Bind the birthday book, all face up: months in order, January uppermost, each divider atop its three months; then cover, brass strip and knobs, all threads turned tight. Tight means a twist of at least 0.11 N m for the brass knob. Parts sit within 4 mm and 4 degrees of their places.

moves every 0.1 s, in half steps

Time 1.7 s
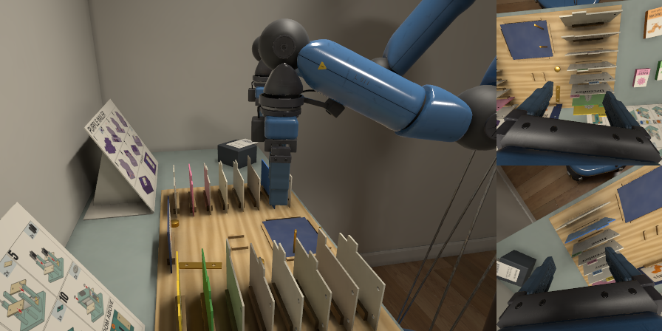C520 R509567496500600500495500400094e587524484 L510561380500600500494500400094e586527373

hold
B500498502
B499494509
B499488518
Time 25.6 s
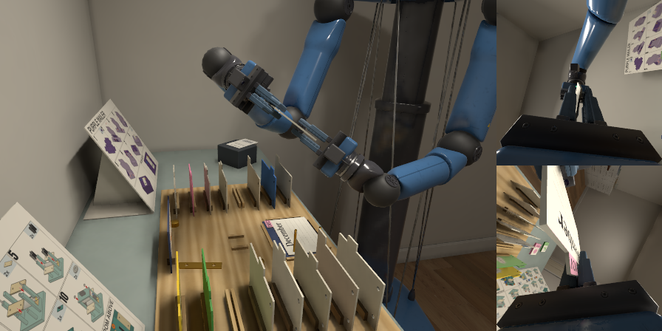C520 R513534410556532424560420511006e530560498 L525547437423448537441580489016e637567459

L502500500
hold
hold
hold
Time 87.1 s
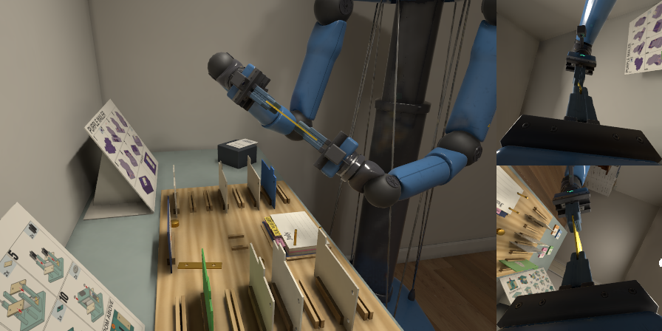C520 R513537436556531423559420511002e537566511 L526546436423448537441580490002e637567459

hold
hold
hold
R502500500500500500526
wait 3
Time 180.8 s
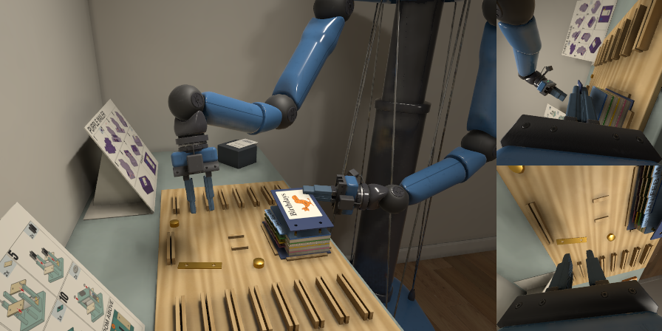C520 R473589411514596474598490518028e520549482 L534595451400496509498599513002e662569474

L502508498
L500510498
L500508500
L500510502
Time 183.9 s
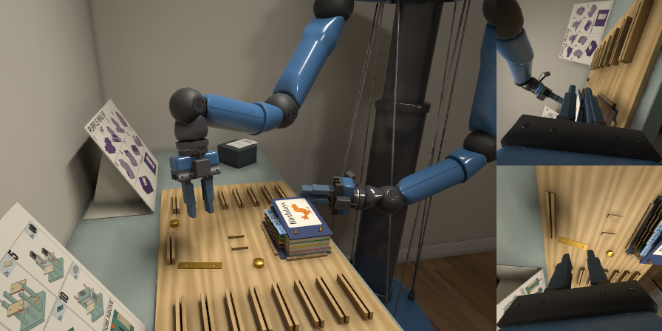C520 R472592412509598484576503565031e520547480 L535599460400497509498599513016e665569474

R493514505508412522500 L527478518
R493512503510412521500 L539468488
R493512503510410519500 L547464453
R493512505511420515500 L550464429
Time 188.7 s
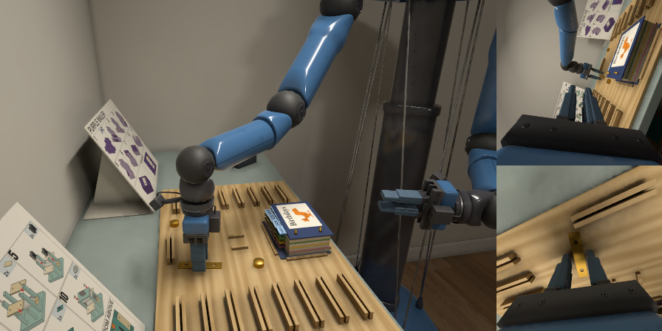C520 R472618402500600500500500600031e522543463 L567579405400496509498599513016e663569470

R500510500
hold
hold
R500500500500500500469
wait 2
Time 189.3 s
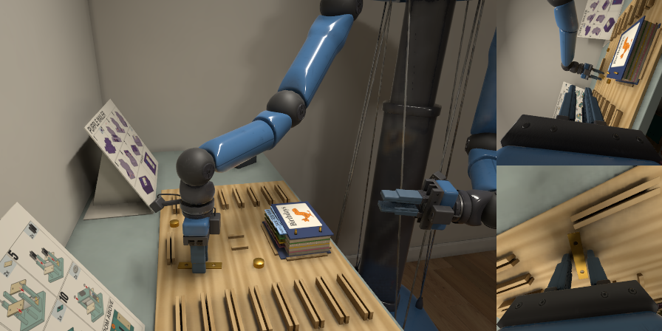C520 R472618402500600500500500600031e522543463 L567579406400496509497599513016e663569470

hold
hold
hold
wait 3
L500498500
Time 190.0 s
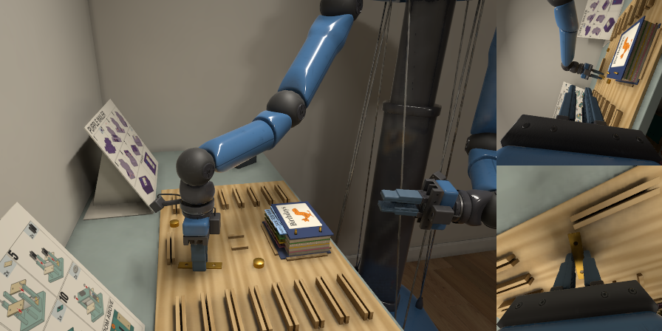C520 R472618402500600500500500600019e522543463 L567579406400496509497599513016e663569470

R500490500e502492502 L500488500e500490500
R500474500e502474502 L500474500e500472500
R500460500e500460500 L500462500e500460500
R500456502e500458500 L502458502e500458500
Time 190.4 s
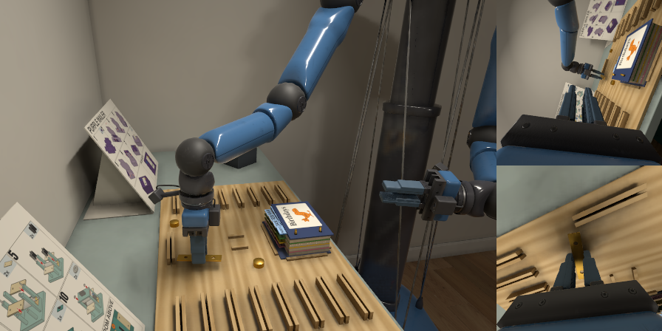C520 R472612402500600500500500600019e522538463 L567572405400496509497599513016e663564470

R502464502e500464500 L502466502e500464500
R502482500e500478500 L500482500e500478500
R500496500
hold
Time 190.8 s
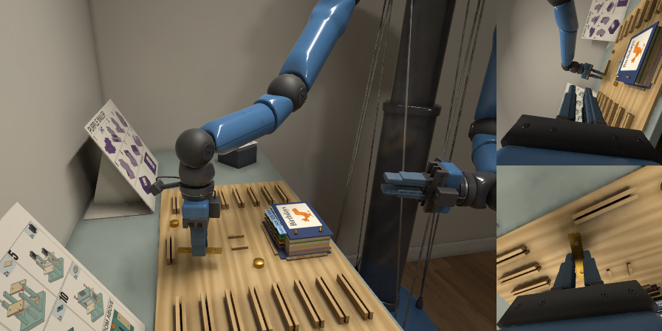C520 R472609403500600500500500600019e522533463 L567569406400496509498599513016e663559470

hold
hold
R526490502500498498500
R555484502501496496500
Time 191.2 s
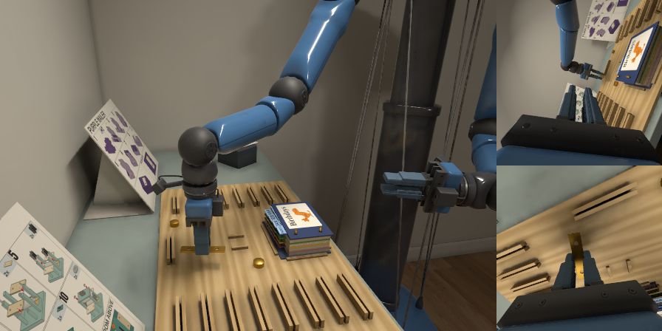C520 R476607402501600500499500600019e523535464 L567569405400496509498599513016e663559470

R575482502503494495500
R585478502505492495500
R589476503505492495500
R589476503506492493500
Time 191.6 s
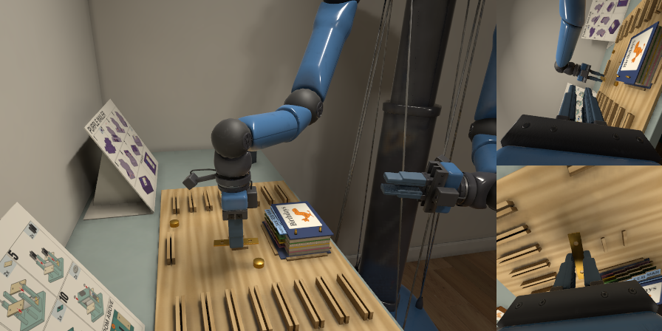C520 R494603403504600503494497600019e534543468 L567569405400496509497599513016e663559470

R589478503506492493500
R589478503504490493500
R590482501500490498500
R586486500497488503500
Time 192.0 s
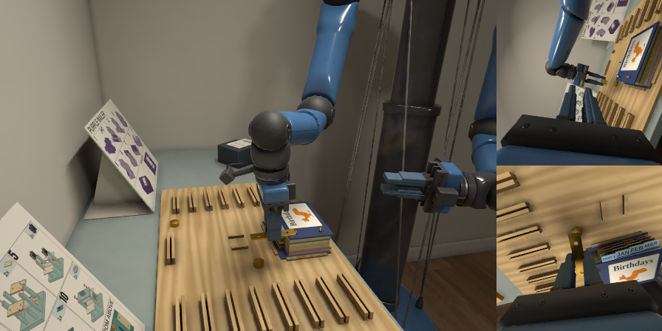C520 R514598403506600505486496599019e543548471 L567569405400496509498599513016e663559470

R574494500492488509500
R558498498490490510500
R533500499494494507500
R511500498
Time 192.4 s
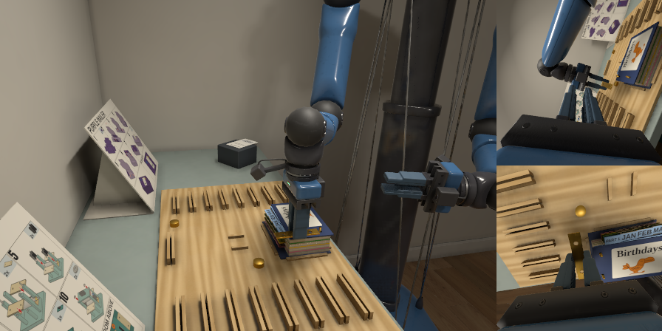C520 R524598403500600500480500598019e551552477 L567569406400496509497599513016e663559470

hold
hold
hold
hold
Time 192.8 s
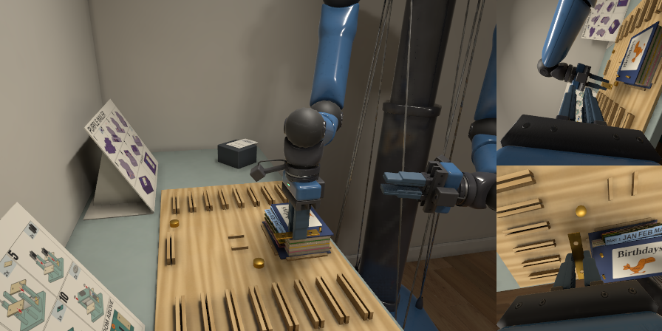C520 R524598403500600501480499598019e551552477 L567569405400496509498599513016e663559470

R508500512
R513504523
R520508531
R521506533500498500500
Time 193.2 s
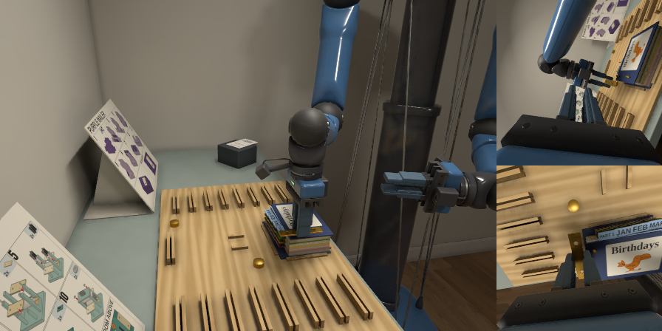C520 R528599408500600500480500598019e552554481 L567569405400496509498599513016e663559470

R523506536
R523508536
R521508533
R517506526
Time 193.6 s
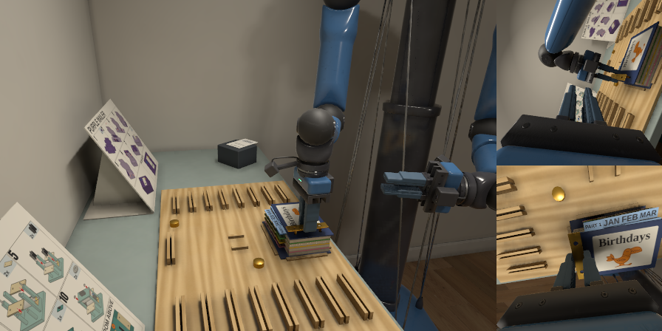C520 R532601415500600500479500598019e556557489 L567569406400496509497599513016e663559470

R509504514
R503506505
R500508500
R500510500
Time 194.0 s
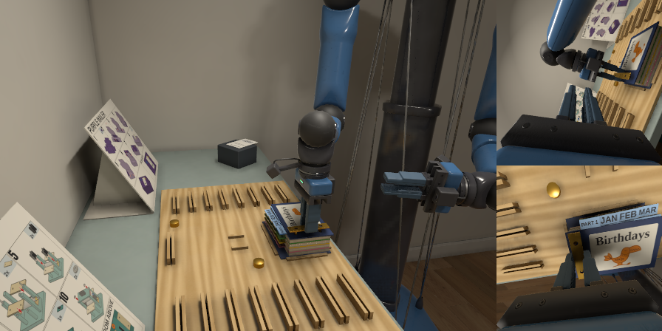C520 R533603416500600501479499598019e556557491 L567569405400496509498599513016e663559470

R500506500
hold
hold
R498500500
R498502500
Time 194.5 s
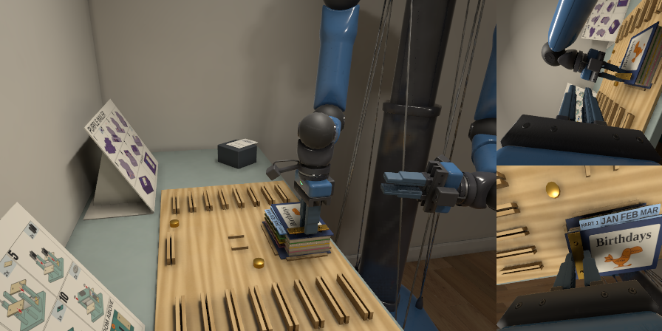C520 R533603416500600501479499598019e556557491 L567569406400496509497599513016e663559470

R498504500
R500506500
R500506500
R500506500
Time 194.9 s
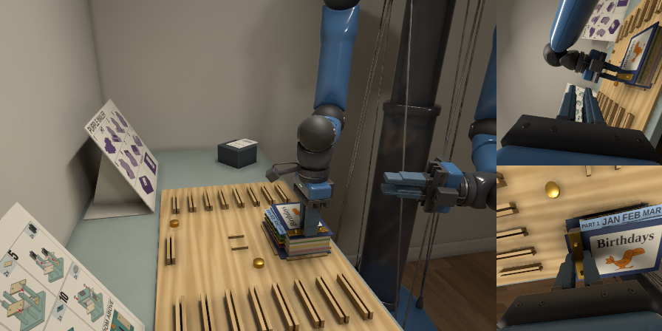C520 R533605416500600501479499598019e556557491 L567569406400496509497599513016e663559470

hold
hold
hold
R500500500498500500517
hold
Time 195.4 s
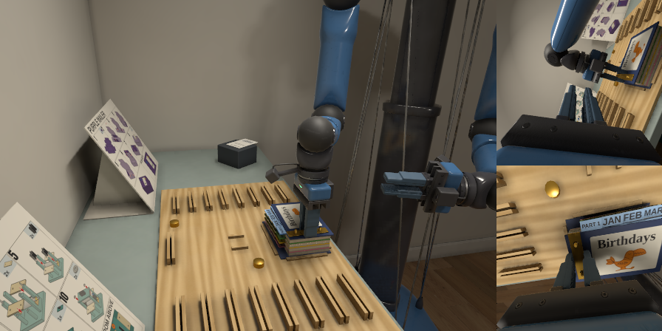C520 R533605416500600500479500598021e556557492 L567569405400496509497599513016e663559470

hold
hold
hold
hold
R498488502
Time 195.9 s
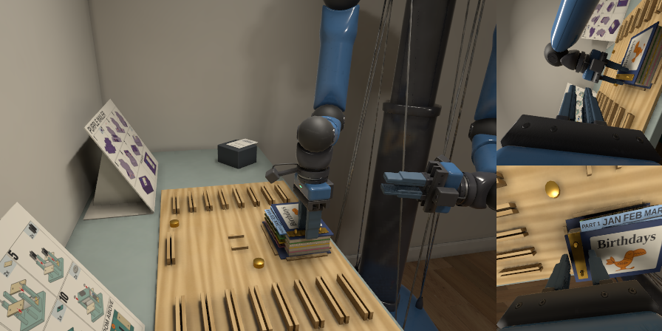C520 R533605416500600500479500598036e557557492 L567569405400496509497599513016e663559470

R495470503
R478462506495506497500
R454464513487512493500
R434470523482514490500
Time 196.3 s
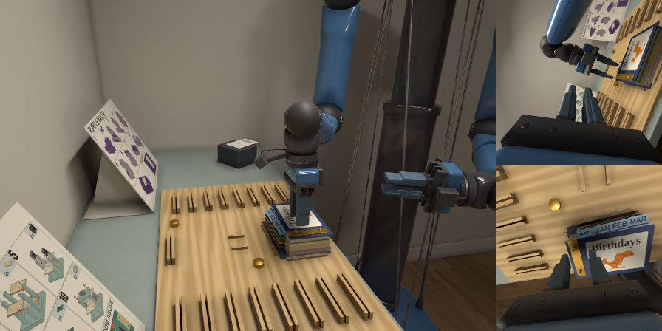C520 R526597418503600493485508599036e555557493 L567569405400496509497599513016e663559470

R416478527476516487500
R408486529476516487500
R405492531482514490500
R405500531491512496500
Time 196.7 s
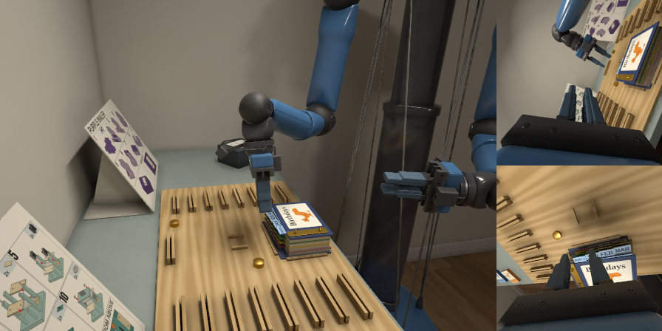C520 R505595425511597477498523597036e551558497 L567569406400496509498599513016e663559470

R403510532502510502500
R403516534509508506500
R403518534513506507500
R402520536515504507500
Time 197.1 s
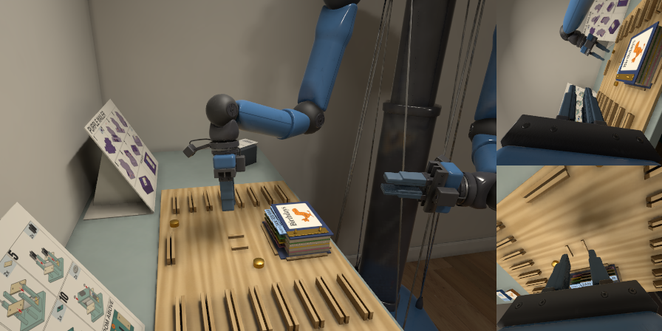C520 R484598432506598483502517598036e542555494 L567569405400496509497599513016e663559470

R402520536515504507500
R402520536515502507500
R402520536515500507500
R406522535513502507500
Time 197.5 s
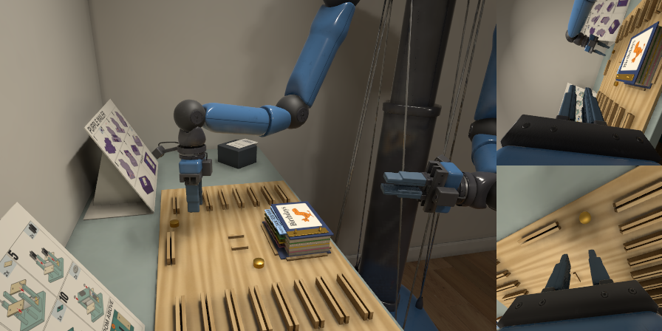C520 R462603441502600493503507600036e529550489 L567569406400496509498599513016e663559470

R415524533513504505500
R435530525512502503500
R460534514508502502500
R482528506
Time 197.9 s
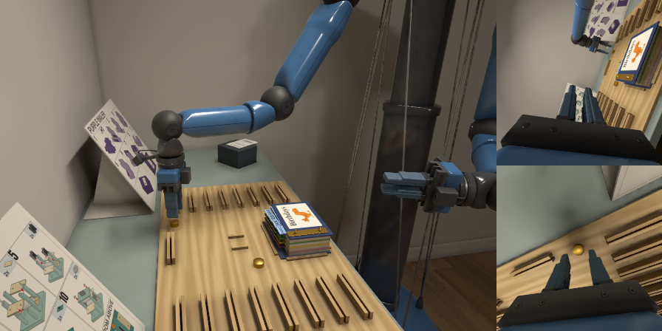C520 R450610445501600500505500600036e518544486 L567569406400496509498599513016e663559470

R496512501
R500502500500500502500
hold
hold
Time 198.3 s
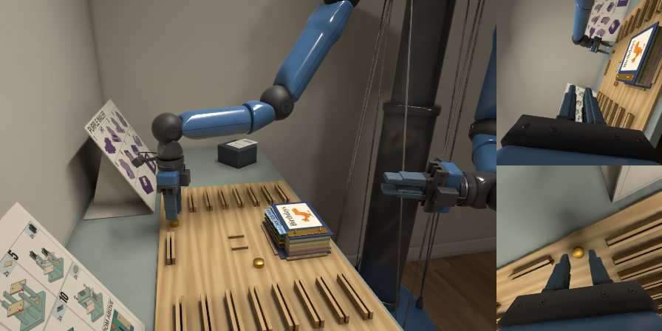C520 R450611446500600500505500600036e518543486 L567569406400496509497599513016e663559470

R500504498500514500500
R500512498500528500500
R500518498500526500500
R500522500500520500500
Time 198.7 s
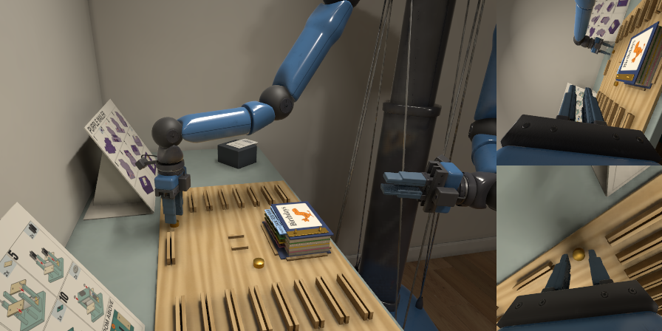C520 R450614445500600500521500598036e518543486 L567569405400496509498599513016e663559470

R500524500500512500500
R500522500
R500512500
hold
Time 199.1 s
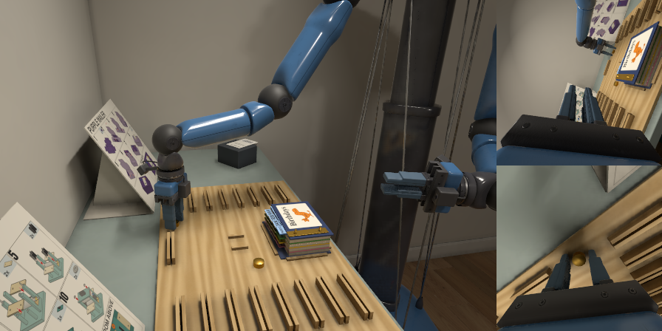C520 R450618445500600500525500597036e517542485 L567569405400496509498599513016e663559470

hold
hold
R500500500500500500464
R500500500
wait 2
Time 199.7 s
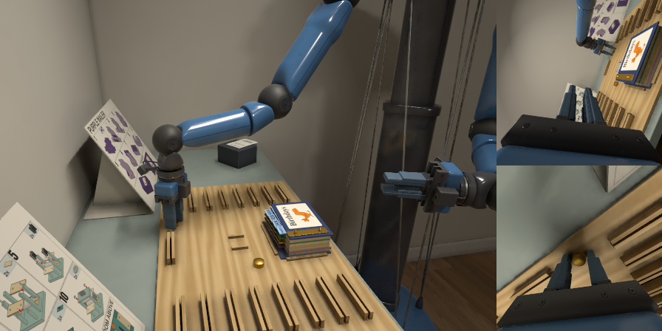C520 R449618445500600500525500597026e517542485 L567569406400496509498599513016e663559470

hold
hold
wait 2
R500478500
R502456500
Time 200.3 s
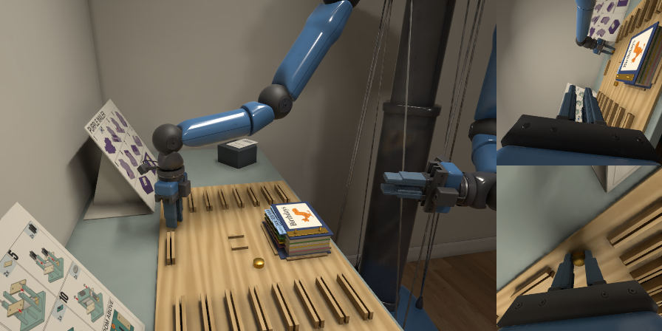C520 R449616445500600500525500597024e517543485 L567569405400496509498599513016e663559470

R504442499498496500500
R509438496498492500500
R529444490495486497500
R553458481489480496500
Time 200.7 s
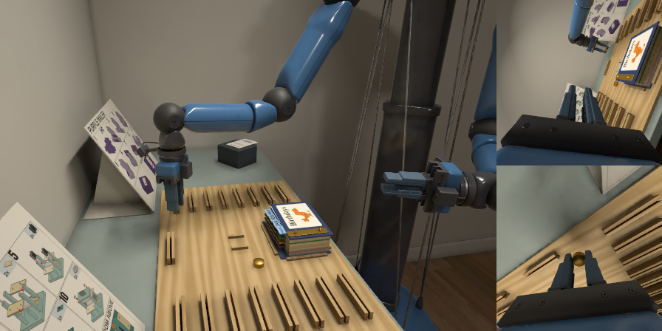C520 R453603444501600498519502598024e521545487 L567569406400496509497599513016e663559470

R574472471483476492500
R590478464480472489500
R596480463479470491500
R596482463477468491500
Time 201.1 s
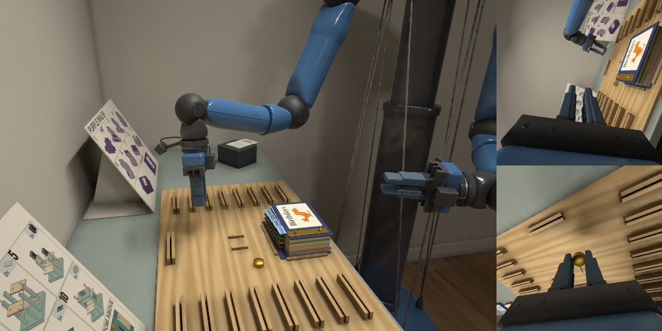C520 R471598437508598485499516599024e531551491 L567569406400496509497599513016e663559470

R596484463479468491500
R596486463481466494500
R595492465490464500500
R595496469498462508500
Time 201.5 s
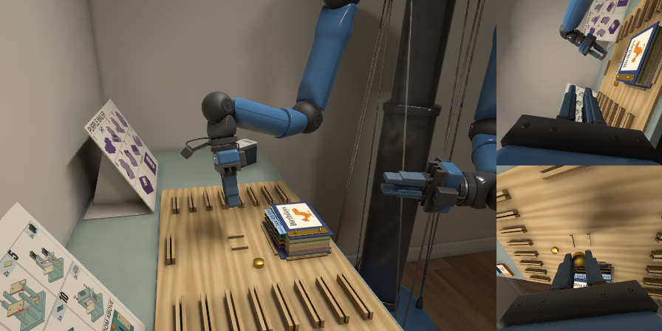C520 R492595429516596476475528593024e542555494 L567569406400496509498599513016e663559470

R592502471507458514500
R590508472514456519500
R589510474518456520500
R587508476518458520500
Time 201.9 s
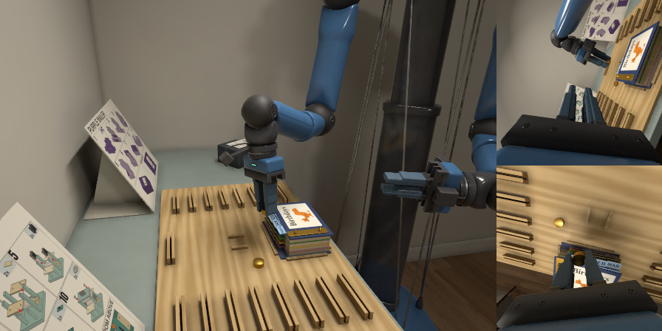C520 R512596423509599489443514581024e550557493 L567569405400496509497599513016e663559470

R574506477515462517500
R560504480512470513500
R535502489509484506500
hold
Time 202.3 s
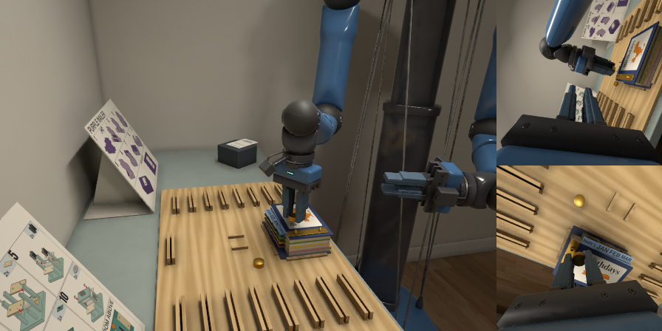C520 R525597419499600500426499567024e554557491 L567569405400496509497599513016e663559470

hold
hold
hold
hold
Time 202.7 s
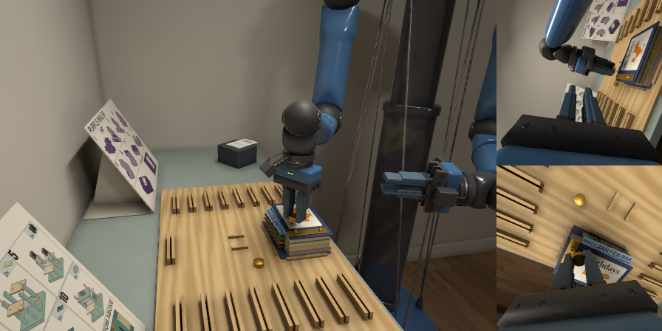C520 R525597419500600500426500567024e554557491 L567569406400496509498599513016e663559470

R502504492500492500500
R503510484500484500500
R504510482500480500500
R501510484498482500500
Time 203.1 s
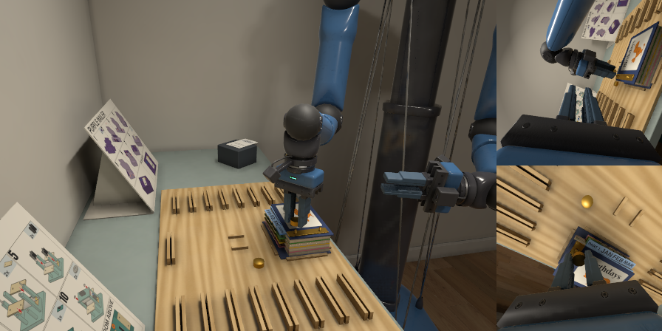C520 R525599416500600500419500559024e554556489 L567569405400496509498599513016e663559470

R500510490498490500500
R501510496
hold
hold
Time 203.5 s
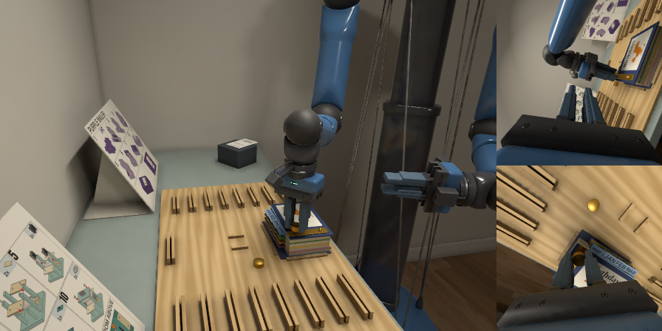C520 R526601415500600500417500555024e554556488 L567569406400496509498599513016e663559470

hold
R500500500
R500502500
R500504502
R500504502
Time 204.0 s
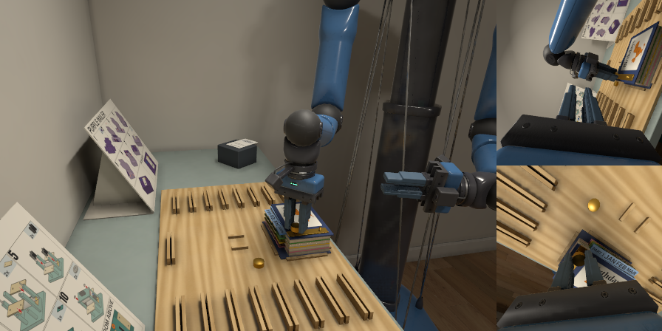C520 R525602415500600500417500556024e554556489 L567569405400496509498599513016e663559470

R500506500
R500506500
R500504500
hold
hold
